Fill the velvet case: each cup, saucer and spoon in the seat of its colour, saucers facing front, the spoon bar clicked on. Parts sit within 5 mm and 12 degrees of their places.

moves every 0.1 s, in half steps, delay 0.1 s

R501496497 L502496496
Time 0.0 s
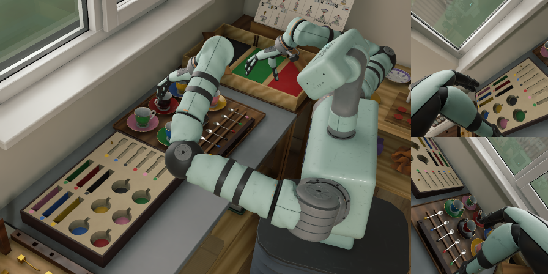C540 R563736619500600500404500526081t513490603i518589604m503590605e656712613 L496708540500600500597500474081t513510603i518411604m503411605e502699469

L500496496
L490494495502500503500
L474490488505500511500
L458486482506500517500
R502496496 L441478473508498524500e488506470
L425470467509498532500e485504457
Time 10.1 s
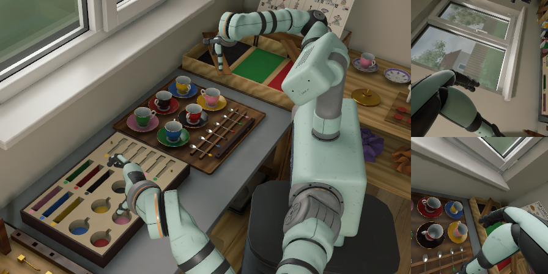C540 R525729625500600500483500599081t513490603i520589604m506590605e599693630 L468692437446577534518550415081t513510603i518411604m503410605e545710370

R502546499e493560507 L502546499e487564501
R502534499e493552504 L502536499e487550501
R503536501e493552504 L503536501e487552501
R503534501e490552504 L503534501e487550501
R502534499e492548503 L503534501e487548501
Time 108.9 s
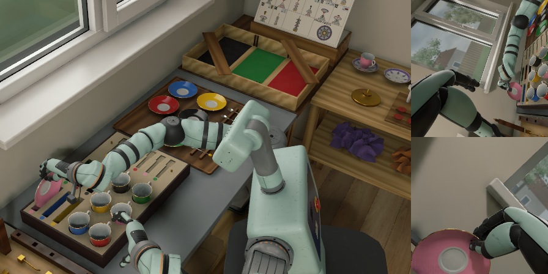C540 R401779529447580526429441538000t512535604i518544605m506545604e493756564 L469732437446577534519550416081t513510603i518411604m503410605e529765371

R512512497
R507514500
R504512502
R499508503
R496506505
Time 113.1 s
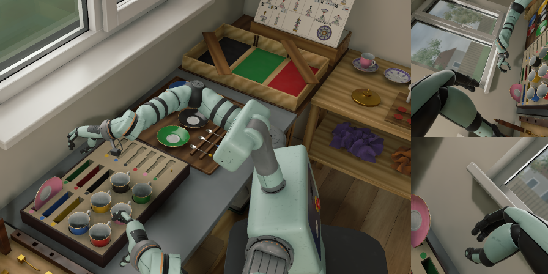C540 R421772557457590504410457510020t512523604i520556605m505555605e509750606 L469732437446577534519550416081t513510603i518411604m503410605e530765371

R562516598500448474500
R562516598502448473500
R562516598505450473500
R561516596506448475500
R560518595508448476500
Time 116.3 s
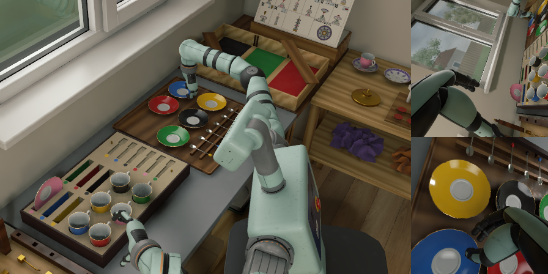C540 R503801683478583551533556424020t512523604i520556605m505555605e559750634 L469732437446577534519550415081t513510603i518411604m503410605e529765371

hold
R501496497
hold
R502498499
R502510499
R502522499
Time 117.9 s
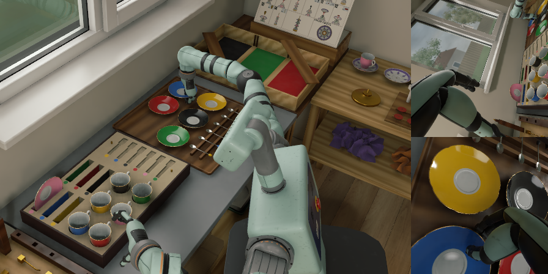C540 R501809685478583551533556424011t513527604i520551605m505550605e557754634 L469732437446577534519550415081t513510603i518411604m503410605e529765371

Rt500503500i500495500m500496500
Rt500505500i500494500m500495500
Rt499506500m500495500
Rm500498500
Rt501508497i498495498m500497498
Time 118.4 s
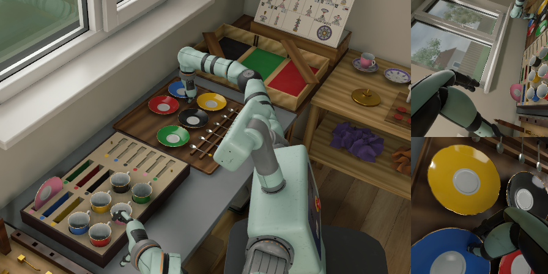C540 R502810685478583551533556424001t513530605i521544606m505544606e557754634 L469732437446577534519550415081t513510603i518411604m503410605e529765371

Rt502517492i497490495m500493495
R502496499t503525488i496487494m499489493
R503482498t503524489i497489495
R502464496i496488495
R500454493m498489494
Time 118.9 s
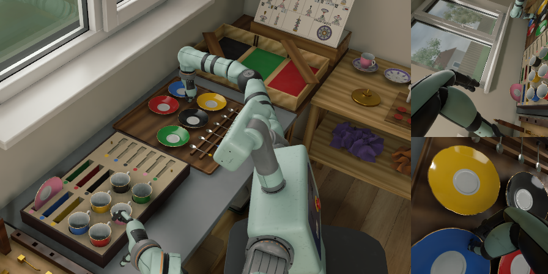C540 R502808685478583551533556424000t513533604i520542605m506543605e557753634 L469732437446577534519550415081t513510603i518411604m503410605e529765371

R495450489
R486448474
R474448455t503523489i502485494m501494497
R461452430
R448460410
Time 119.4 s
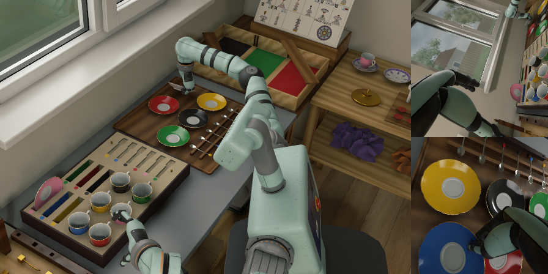C540 R498796679478583551533556424000t514533604i515544606m503539603e558749634 L469732437446577534519550415081t513510603i518411604m503410605e529765371

R442466400t500523489i500486494e475494494
R438472397
R438474397
R439474396
R439474396
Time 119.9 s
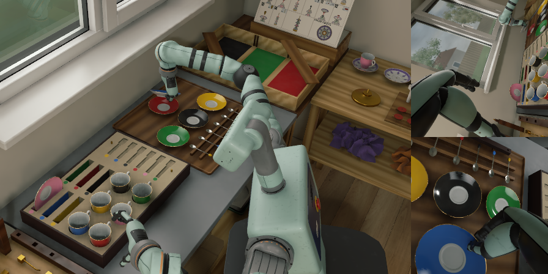C540 R482787652478583552533556424000t513532604i515542605m506540604e552748632 L469732437446577534519550415081t513510603i518411604m503410605e529765371

R439474396
R439474396
R439474396t500524488i501486493
R438472397498502501500
R439472399497506499500
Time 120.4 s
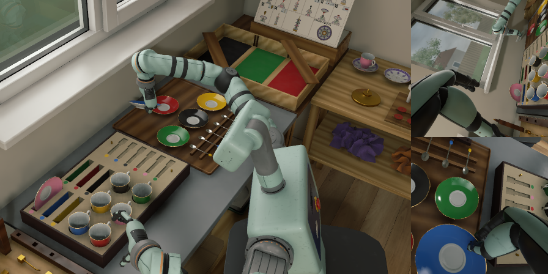C540 R466781624478583552533556424000t513532604i516542605m506540604e534748626 L469732437446577534519550415081t513510603i518411604m503410605e529765371

R442474404491520496500t500524489i499490496
R446476411483534496500i499492497
R454478427477546498500
R461480442473552498500
R465482449472552501500
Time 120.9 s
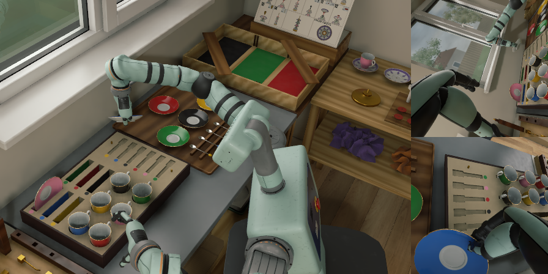C540 R450775598494589545514546412000t513532604i520542605m506542605e516744611 L469733437446577534519550416081t513510603i518411604m503410605e529765371

R466484450474552504500i498492497m498491495
R467484452474552507500
R469484451472554508500
R470486453474554512500e504504507
R470486453475554513500t501524488i498493497m500492496e509502511
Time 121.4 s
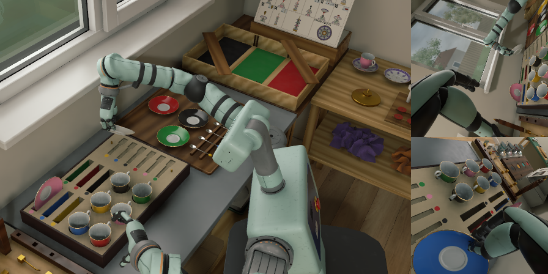C540 R441771582509598520468522408000t512532604i520541605m504542605e511744606 L469732437446577534519550416081t513510603i518411604m503410605e529766371

R470484453477554517500
R470484453478552518500
R472486452479552520500i498495498m499491495
R471486450482554523500
R471484450485554526500
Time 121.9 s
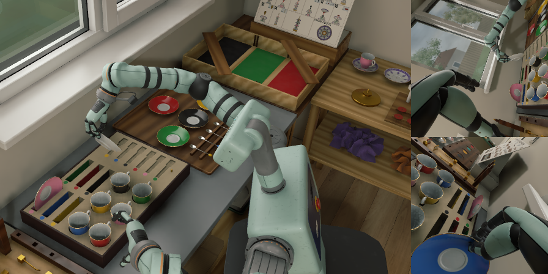C540 R432768567500600498425498433000t512532604i520540605m506542605e514744610 L469732437446577534519550416081t513510603i518411604m503410605e530765371

R473484449485554526500t502525488m497489494
R474486448488552526500
R473484446492552529500
R472484444495552529500m499491495
R472486444498552530500
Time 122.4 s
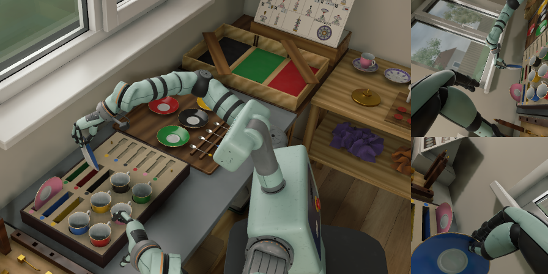C540 R423764552474596493406473479000t512532604i520540605m505542605e513739607 L469732437446577534519550416081t513510603i518411604m503410605e530765371

R472486444500554531500
R471486443502554529500e447488404
R468490438505552527500t503525488m498490494
R467496436510550527500
R470514441509542522500
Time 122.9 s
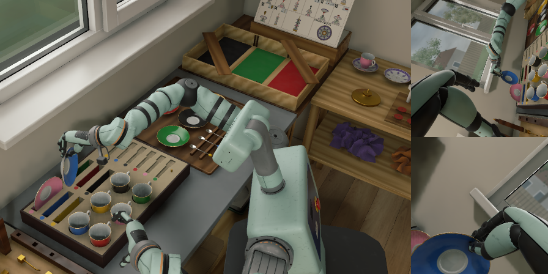C540 R413761536451587512417450524000t512532604i520540605m506542605e501735584 L469733437446577534519550415081t513510603i518411604m503410605e529766371

R475534449508532516500t503525488m497489493
R486542471505518511500
R496540490503508505500
R501524502m499491495
R502508503
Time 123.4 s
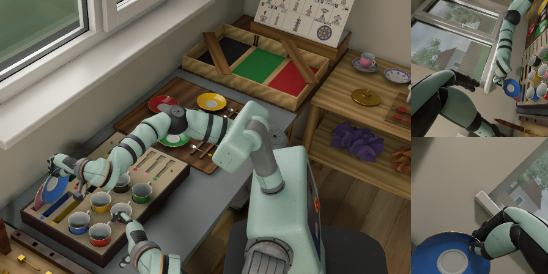C540 R407769524446579529432439540000t512532604i520541605m505542604e494743561 L469733437446577534519550416081t513510603i518411604m503410605e529765371

hold
hold
R504496502
hold
R505496504
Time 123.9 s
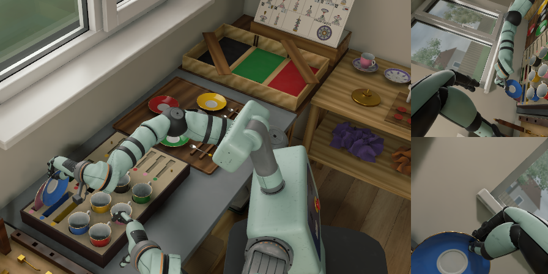C540 R407771525446579530432438540000t512532604i520541605m505542605e494744561 L469733437446577534519550416081t513510603i518411604m503410605e529765371

R506496506
hold
Rt504525488
hold
hold
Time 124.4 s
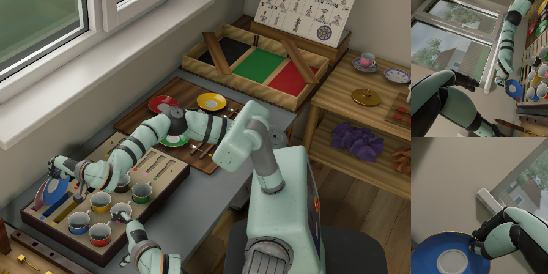C540 R407771525446579530432438540000t512532604i520541605m505542605e494744562 L469732437446577534519550416081t513510603i518411604m503410605e529765371

R499506503498506497500
R497516502496510493500
R500520500e498510478
R508520497
R516516495
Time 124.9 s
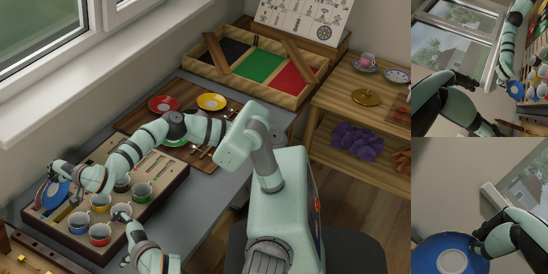C540 R406775525450581531432441544000t512532604i520541605m505542605e494746559 L469732437446577534519550416081t513510603i518411604m503410605e529765371

R519518493
R519516493
R517514494
R514512496
R509512499
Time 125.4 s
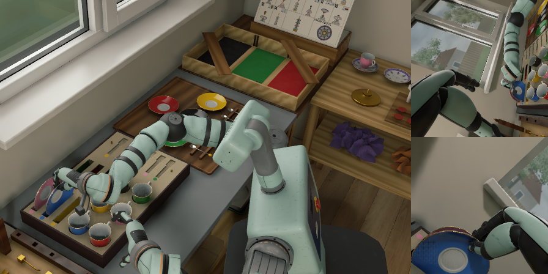C540 R410780523450581531432441544000t512532604i520541605m505542605e493748559 L469733437446577534519550416081t513510603i518411604m503410605e529765371

R503512501
R499510503
R495508508
R492506510t505525488
R491502508
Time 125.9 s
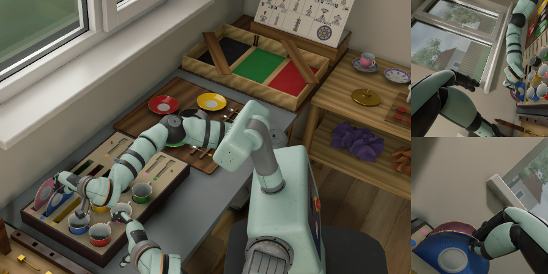C540 R409784523450581531432441544000t512532604i520541605m505542605e493750559 L469733437446577534519550416081t513510603i518411604m503410605e529765371

R494502506
hold
hold
hold
R501498502
hold
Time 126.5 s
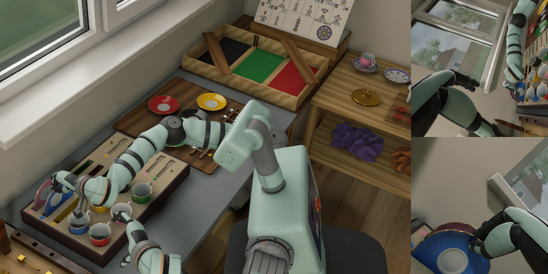C540 R408784524450581531432441544000t513533604i520542606m505543605e493751559 L469732437446577534519550416081t513510603i518411604m503410605e529765371

R504498502
hold
Rt502515494i499496499m499493497
Rt500503499i500499500m500499500
Rt500499500i500501500m500501500
Rt500498500i500501500m500501499
Ri500502500m500502499
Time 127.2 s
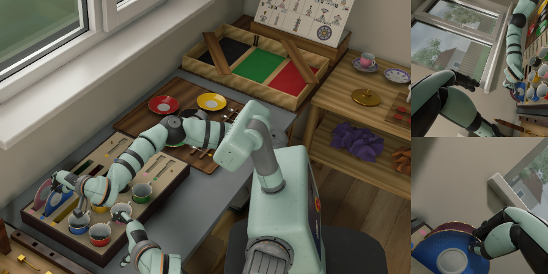C540 R408784524450581531432441544000t513532604i521543606m505544606e493751559 L469732437446577534519550416081t513510603i518411604m503410605e529765371

Rt500498500i500504501m500503500
Rt500493500i500511500m500508500
Rt500490500i501516499m500509501
Rt500493500i500513499m500507500
Rt500499500i500506499
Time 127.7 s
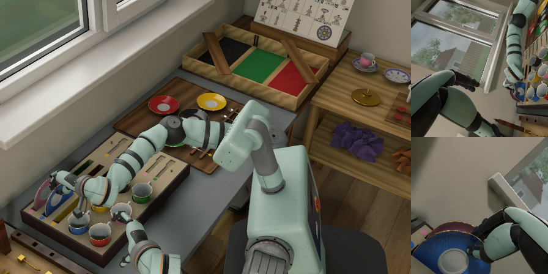C540 R408785524450581531432441544013t513525604i520550606m505551605e493751559 L469733437446577534519550416081t513510603i518411604m503410605e529765371

Ri499500500
hold
R503490501
R504478500i500499500
R509462499t500499500i500501500m500501500
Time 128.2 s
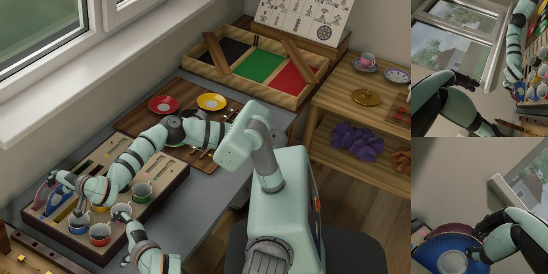C540 R408783524450581531432441544018t513524604i520555605m505555605e493750559 L469732437446577534519550416081t513510603i518411604m503410605e529765371

R513446501i500501500
R522438512499500498500
R534440528496496493500
R545456549493492488500e517460572
R555482572488488481500
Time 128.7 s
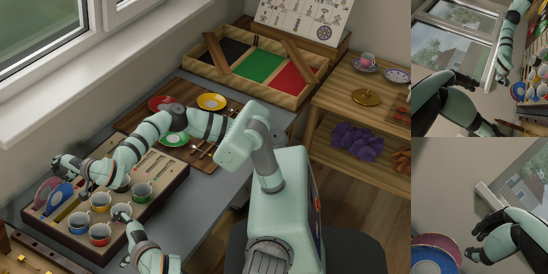C540 R414770528452583528429444543020t513523604i520556605m505556605e495743565 L469733436446577534519550416081t513510603i518411604m503410605e529765371

R562504587486486474500
R562518595484482467500
R562522598485480465500
R565526599484480463500
R563526597484480460500
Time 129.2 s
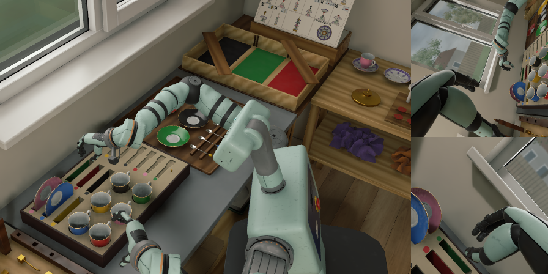C540 R430773551472596510411470536020t513523604i520556605m505556605e506739597 L469732437446577534519550416081t513510603i518411604m503410605e529765371

R562526598487478461500
R562526598489478460500
R563528597491478459500
R563528597492478460500
R562528595494478461500
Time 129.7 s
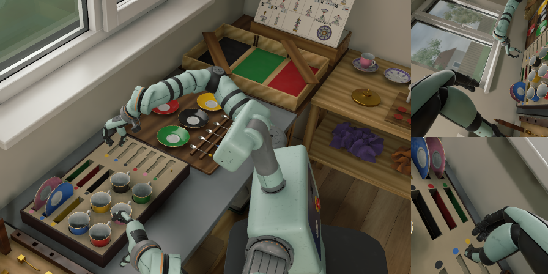C540 R447781577507600498402508517020t513523604i520556605m505556605e525743619 L469732437446577534519550416081t513510603i518411604m503410605e530766371

R561528596496480460500
R561528594498480459500
R562528595498478459500e523502514
R562530595500480462500
R561534589501484468500
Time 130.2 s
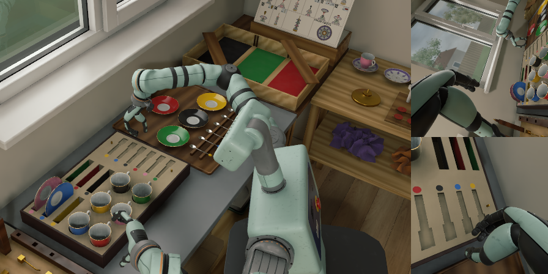C540 R465789603543590501410543497020t513523604i520556605m505556605e537744626 L469732437446577534519550416081t513510603i518411604m503410605e530765371

R555540579502488477500
R544542562502492485500
R527538535
R512528516
hold
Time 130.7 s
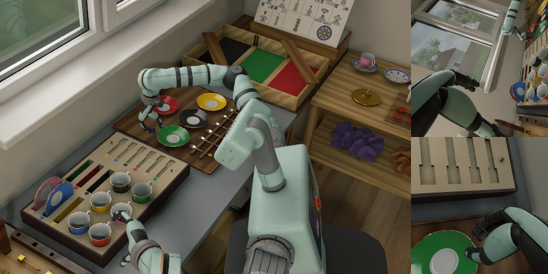C540 R476800620556583506418556491020t513523604i520556605m505556605e543747629 L469732437446577534519550415081t513510603i518411604m503410605e530765371

R503502501
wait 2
R502496499
hold
R501496497
R500496496
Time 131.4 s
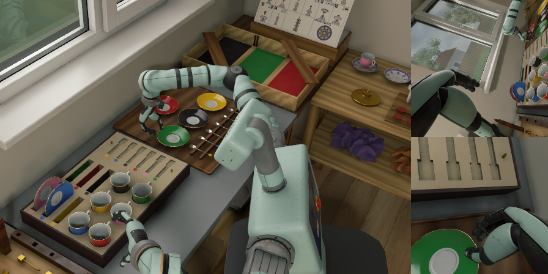C540 R476801620556583506418556491020t513523604i520556605m505556605e544747630 L469732437446577534519550415081t513510603i518411604m503410605e530765371

hold
hold
R504512500
R507524500
R512524500
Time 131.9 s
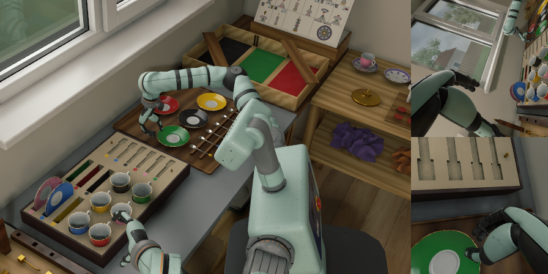C540 R476803620556583506418556491020t513523604i520556605m505556605e543748630 L469732437446577534519550416081t513510603i518411604m503410605e530765371

R514522500
R517516501
R517508501t500503500i500498500m500498500
R510504501t500505500i500496500m500495500
R500502500t500505500i500496500
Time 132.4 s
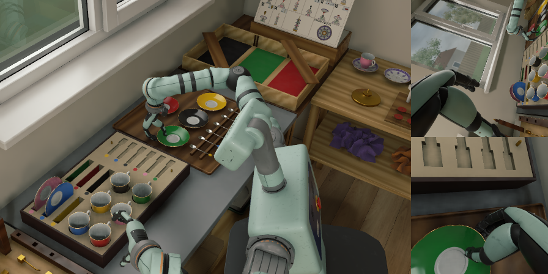C540 R480809620556583506418556491018t513524604i520555605m505555605e546749631 L469732437446577534519550416081t513510603i518411604m503410605e530765371

R497500499t500505500i500496500m500495500
R497500499t500504500i500496500m500495500
R497500499t500504500i500496500m500495500
Rt500504500i500496500m500495500
R500498500t500505500i500496500m500495500
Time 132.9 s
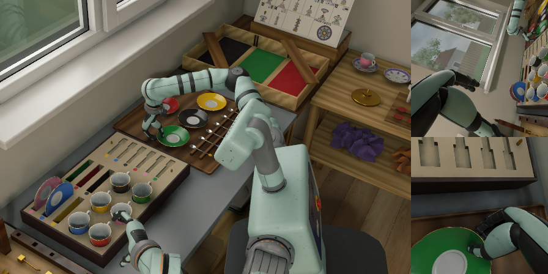C540 R478809620556583506418556491005t513531605i520549605m505547605e545749631 L469732437446577534519550416081t513510603i518411604m503410605e530765371

Rt500505500i500495500m500497500
Rt500500499i500495500m500501500
Rt500506498i500498499m500497498
Rt501515494i499495497m499492496
Rt503524490i498491495m499489494
